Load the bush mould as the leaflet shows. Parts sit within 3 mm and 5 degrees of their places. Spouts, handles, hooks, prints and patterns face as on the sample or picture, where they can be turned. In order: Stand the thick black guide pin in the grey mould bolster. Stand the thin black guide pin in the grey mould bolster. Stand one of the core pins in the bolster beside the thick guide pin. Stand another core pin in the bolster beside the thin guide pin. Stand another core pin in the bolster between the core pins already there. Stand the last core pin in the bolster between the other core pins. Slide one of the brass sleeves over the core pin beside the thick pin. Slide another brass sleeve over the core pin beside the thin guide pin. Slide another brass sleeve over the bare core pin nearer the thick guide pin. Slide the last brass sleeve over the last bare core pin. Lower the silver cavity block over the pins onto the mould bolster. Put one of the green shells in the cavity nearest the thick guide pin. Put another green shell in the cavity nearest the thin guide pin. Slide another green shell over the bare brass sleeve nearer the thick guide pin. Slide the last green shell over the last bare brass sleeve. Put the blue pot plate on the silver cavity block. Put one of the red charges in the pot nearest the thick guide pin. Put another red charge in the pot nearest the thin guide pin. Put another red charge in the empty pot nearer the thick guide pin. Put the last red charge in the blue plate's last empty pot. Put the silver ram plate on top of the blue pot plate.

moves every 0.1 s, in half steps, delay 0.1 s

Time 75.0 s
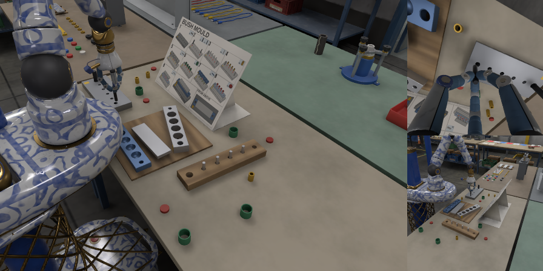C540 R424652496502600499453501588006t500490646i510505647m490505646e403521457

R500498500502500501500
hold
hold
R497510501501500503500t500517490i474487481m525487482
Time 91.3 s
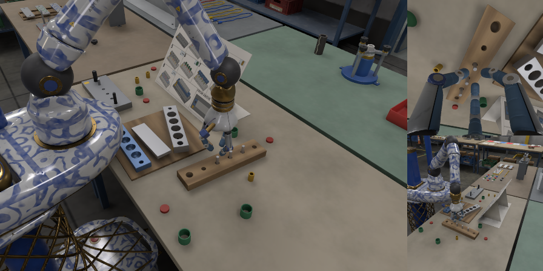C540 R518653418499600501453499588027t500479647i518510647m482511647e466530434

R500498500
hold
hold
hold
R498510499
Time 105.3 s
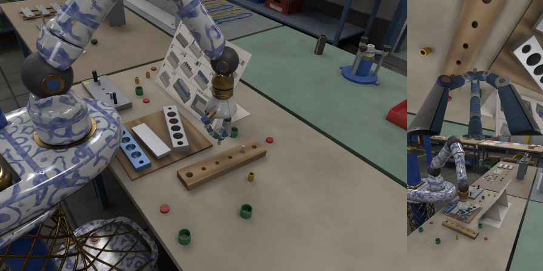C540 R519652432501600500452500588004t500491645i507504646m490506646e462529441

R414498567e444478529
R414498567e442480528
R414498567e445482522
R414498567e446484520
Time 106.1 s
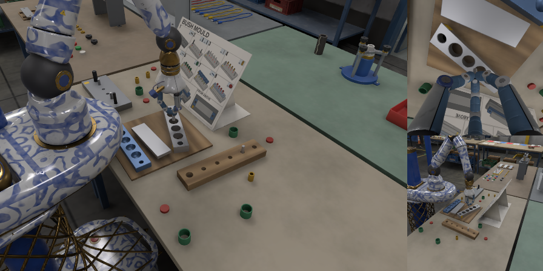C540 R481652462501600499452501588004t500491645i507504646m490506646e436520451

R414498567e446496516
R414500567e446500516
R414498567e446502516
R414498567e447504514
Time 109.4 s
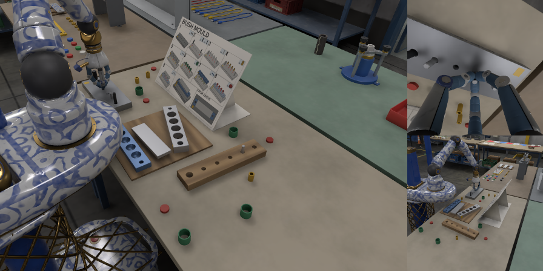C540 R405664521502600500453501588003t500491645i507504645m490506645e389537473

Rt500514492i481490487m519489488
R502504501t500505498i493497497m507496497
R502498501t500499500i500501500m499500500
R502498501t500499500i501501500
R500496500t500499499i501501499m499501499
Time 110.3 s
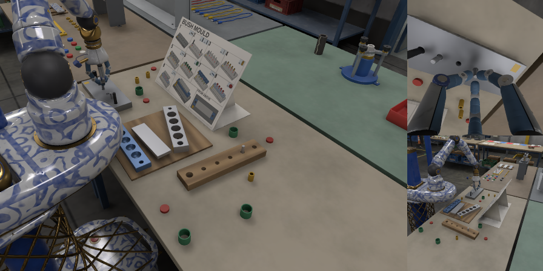C540 R406660521502600500452501588012t500486645i511506645m486508645e390535470

R550464466500504500500
R573478451500506500500e535470479
R584486445500508500500e540474482
R590490441498508499500t500499500e546476482
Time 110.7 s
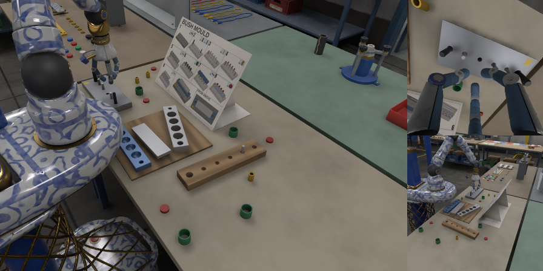C540 R416652514501600501455500589026t500479646i518511646m481510646e395527464

R594494439498508499500e550480484
R592496438500508500500e551484487
R591498440500508500500
R592500438498508499500
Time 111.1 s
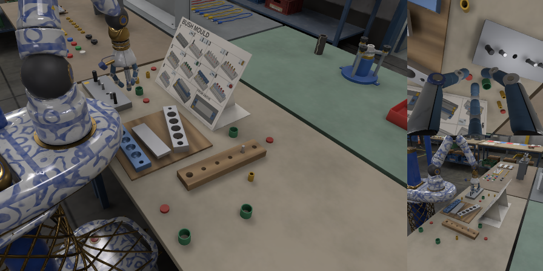C540 R438650499501600501461499592027t500478646i519511646m481510646e407522460

R594500439498508499500
R592498438498510499500
R592500438498510499500
R592500438498508499500e549504495
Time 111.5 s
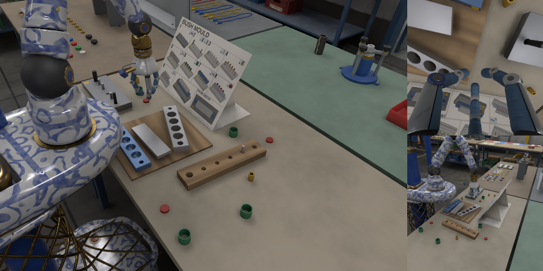C540 R456650487500600500467500594027t500478646i519511646m481510646e420520458

R592500438499508497500e547506494
R591498440499508497500e553506492
R592498438500508500500e555510491
R592500438500508500500
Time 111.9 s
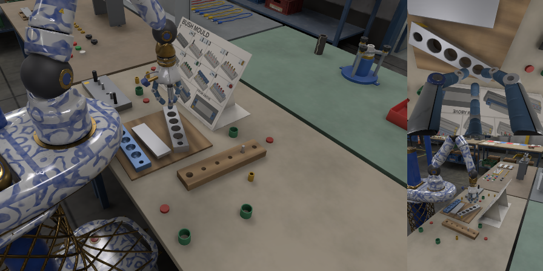C540 R477650473500600500473500596027t500478646i519511646m481510646e432521456

R592500438498508499500
R591498440499508497500
R591498440499508497500
R592498438500508500500
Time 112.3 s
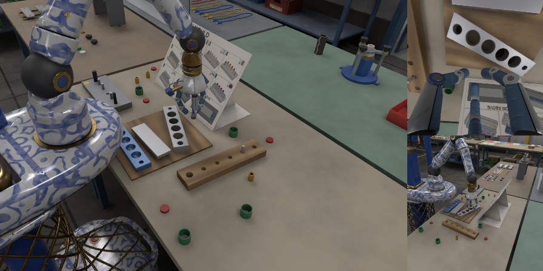C540 R500650457500600500480500598027t500478646i519511646m481510646e445525453

R592500438500508500500e559528488
R590500437499508497500e556532489
R589498439499508497500e557534483
R589498441501508498500e557536479
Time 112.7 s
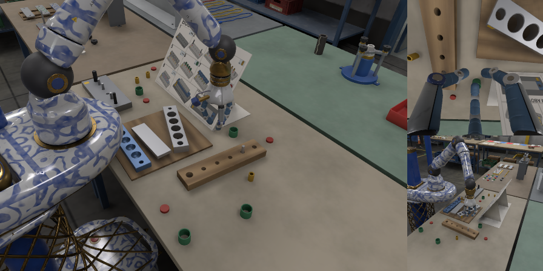C540 R520650443500600500486500599027t500478646i519511646m481510646e459531450

R580500445500508500500
R566502454
R546510469499502497500
R527514482
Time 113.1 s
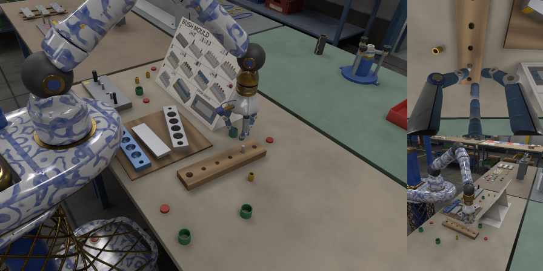C540 R535650433499600500490500600027t500478646i519511646m481510646e471539445

R512510493
hold
hold
hold
hold
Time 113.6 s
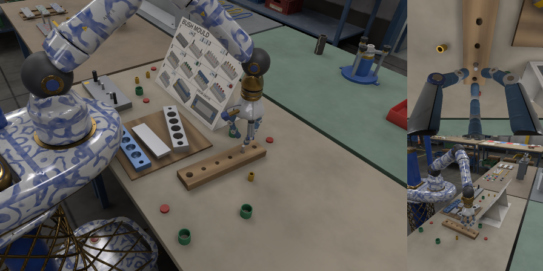C540 R539652431500600500490500600027t500478646i519511646m481510646e474542444

R500512500
R501524498502500501500
R501534498
R501542498
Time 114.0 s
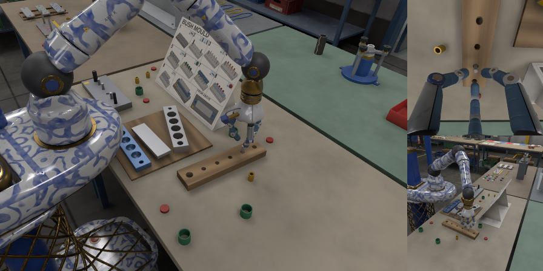C540 R539656430500600500491500600027t500478646i519511646m481510646e475543443

R500536500
R500526500
R500514500
hold
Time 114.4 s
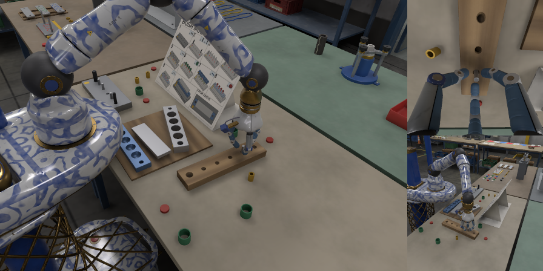C540 R539663430500600500490500600027t500478646i519511646m481510646e478547443

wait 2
Rt500504500i496498500m504498500
hold
Rt500504500i496498500
Rt500504500i496497500m504498500
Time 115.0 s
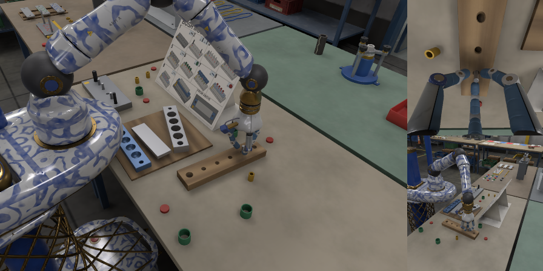C540 R539663431500600500490500600021t500481646i516510647m484509646e478548443

Rt500504500i496497500m504498500
Rt500504500i496497500m504498500
Rt500504500i495498500m504498500
Rt500504500i495498500m504498500
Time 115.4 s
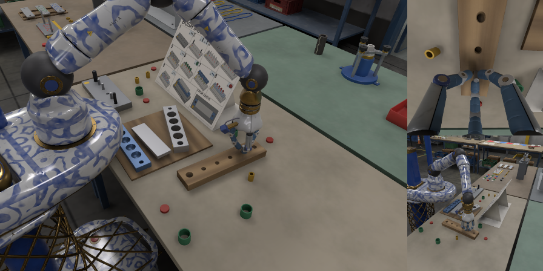C540 R539663431500600500490500600012t500486646i512507647m488507646e478548443

Rt500504500i499500500m501500500
Rt500501500i498499499m502499499
Rt500506497i490494494m509494495
Rt500511493i483490488m517490489
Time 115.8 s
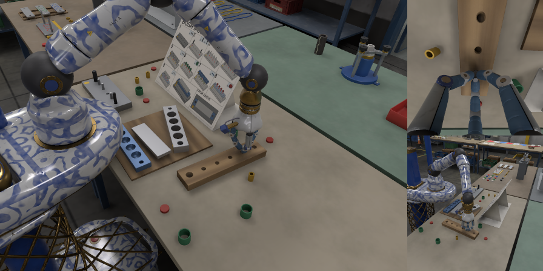C540 R539663431500600501490500600008t500489647i510506647m489507647e478548443

Rt500515491i479488485m520488486
Ri480489486
R500492500i481489487
R500478500
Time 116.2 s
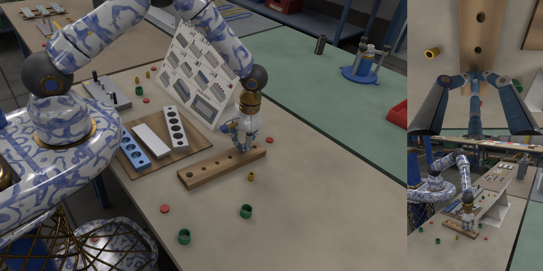C540 R539663431500600501490499600004t500490646i508505646m491505646e478548443

R497462501
R491450505e476472508
R475454515
R454472531
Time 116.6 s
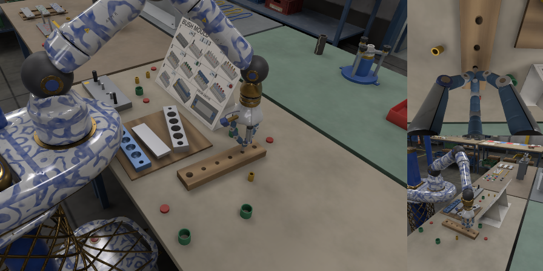C540 R538656431500600501491500600004t500490646i508505646m491505646e475543444

R435488542
R419494552
R411496559
R410498559e438468528
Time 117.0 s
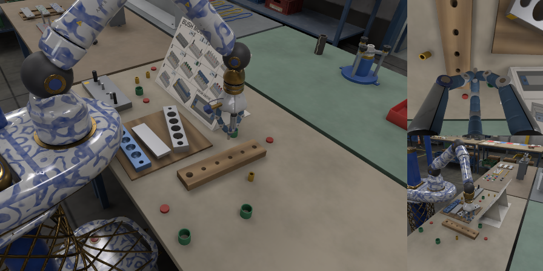C540 R527652438501600501490500600004t500490646i508505646m491505646e464534448

R410498559499502502500
R410496559
R410496559
R410498559
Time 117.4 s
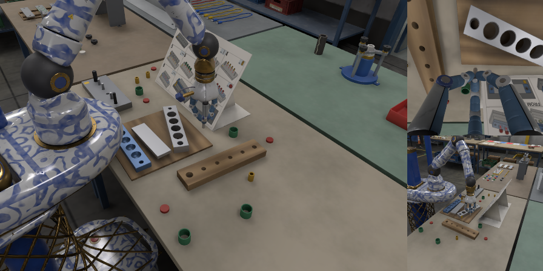C540 R504651453501600500491500600004t500490646i508505646m491505646e450527453

R410498559
R410498559e438484514
R410496559e438488514
R410496559e439490511
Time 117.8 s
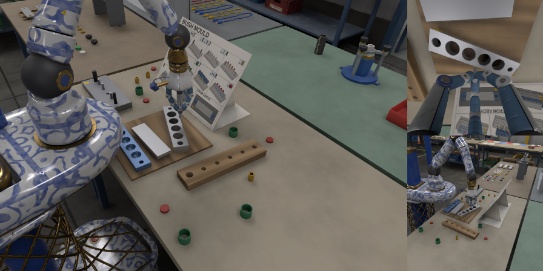C540 R484651466501600500491500600004t500490646i508505646m491505646e436523455

R410498559e443492508
R409498560501500503500e444494506
R410496559e444496506
R410496559i481490488e442498505
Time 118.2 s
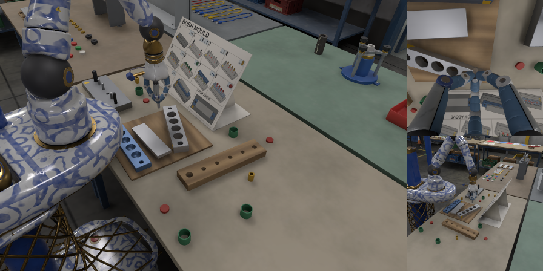C540 R464650479501600500491500600004t500490646i508505646m491505646e422521457

R411496557e445502504
R410496559e446504505
R410496559e446506505
R411498557e448510506
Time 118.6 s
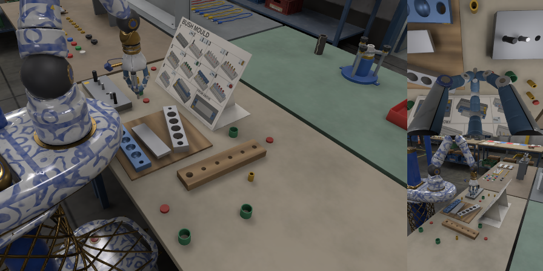C540 R444649492501600499491501600004t500490646i508505646m491505646e409521459

R411498557e450512507
R410498559e450514507
R416504555e455520511
R430518544e464524518
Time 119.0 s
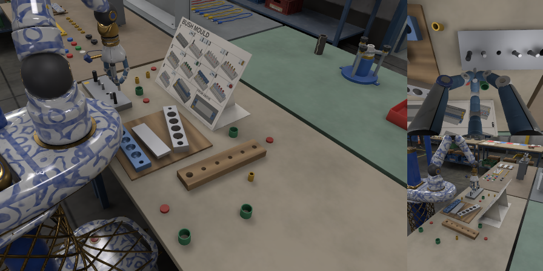C540 R424649505501600499491501600004t500490646i508505646m491505646e397524461

R452526530e476524522
R473526518e488520521
R489520508e496512513
R497510501e502506505
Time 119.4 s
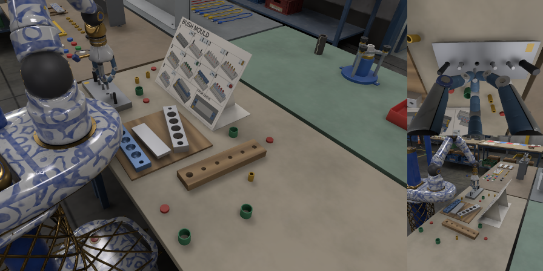C540 R413654513501600499491501600004t500490646i508505646m491505646e390529465

Re503500499
hold
hold
R498508499497500501500t500518489i477487483m524487482
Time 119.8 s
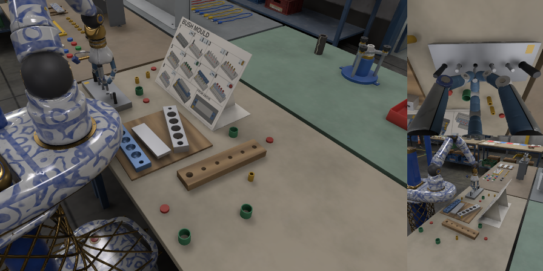C540 R412655513500600500491500600004t500490646i508505646m491505646e390530465

R496518500496500500500t500519488i476487482m525486481
R497524501
R498524499
R500524500
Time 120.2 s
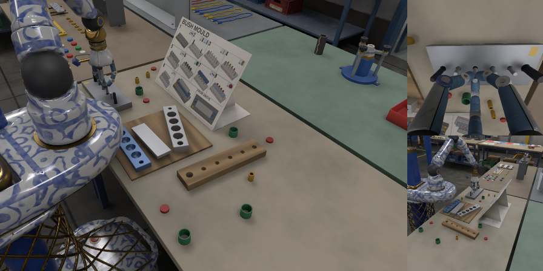C540 R412659513500600498491503600004t500491645i508505646m491506646e390532468

R500524500
R500524500
R501524498
R501518498
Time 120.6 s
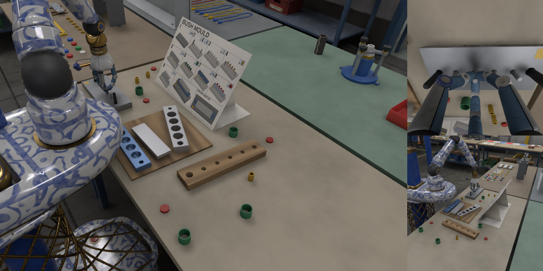C540 R411663513500600498491502600003t500491645i508505646m491506646e390535471

Rt500518489i476485481
hold
hold
R500504500498500499500t500509495i487492492m513492492
R500498500t500501500i499500500m501500500
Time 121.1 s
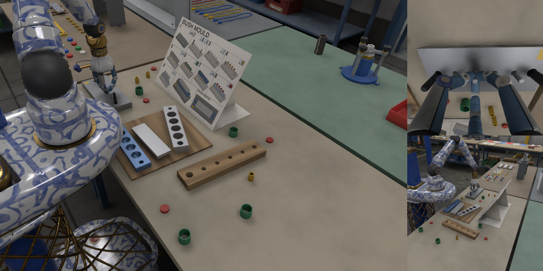C540 R412664513500600498491502600003t500491645i508505646m491506645e390535471

R501496498t500499500i501501500m500501500
R501494498i501501500m499501500
R500484500t500499499i501501499m499501499
R502472501t500498499i501501499m498501499
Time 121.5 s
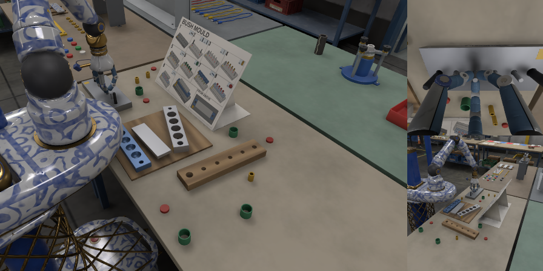C540 R412663513501600497491503600008t500488646i510506647m489507646e390535471

R507462508t500490500i509505500m492504500
R514458518t500488501i511506501m490505501e499488488
R528472538e505504507
R543492558502500501500e518524531
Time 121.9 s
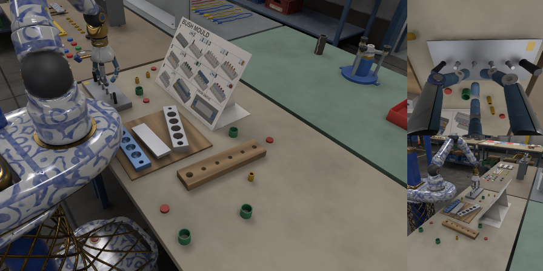C540 R413655515501600497492503600023t500480646i516510646m483510646e390532467

R556504573t500498501
R561504580
R562504583502498501500
R562506583
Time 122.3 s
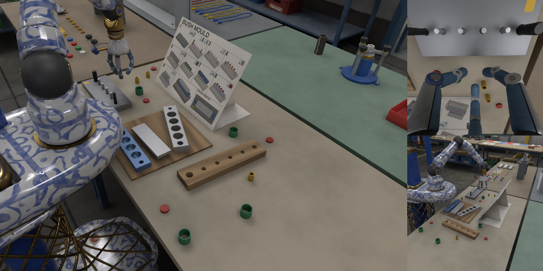C540 R426655532500600497491503600033t500475647i521512647m479512647e396539476

R562506583504500500500e541558544
R560504582e542562542
R554506573e545560535
R547508560504500502500e542556527
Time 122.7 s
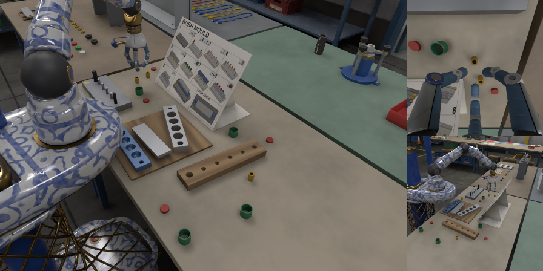C540 R440656551500600498491502600033t500475647i521512647m479512647e406553487

R531512542e532542517
R517516524e517530510
R506510510e507512503
R501502503
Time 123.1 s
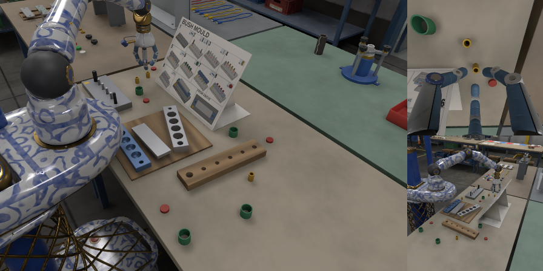C540 R445659558499600499491501600033t500475647i521512647m479512647e413563492

hold
hold
R500510500501500498500
R502522501
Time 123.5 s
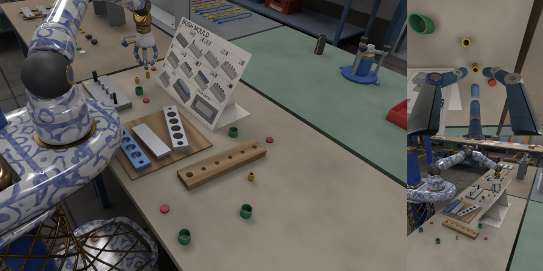C540 R446659559499600500491500600033t500475647i521512647m479512647e413563492

R503534499
R503540499501502498500
R500536500
R500526500
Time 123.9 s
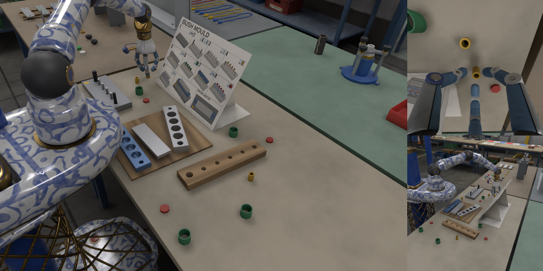C540 R446667559500600500492500600033t500475647i521512647m479512647e414567493

R501512498
hold
R500500500
hold
Rt500503500i497498500m503498500
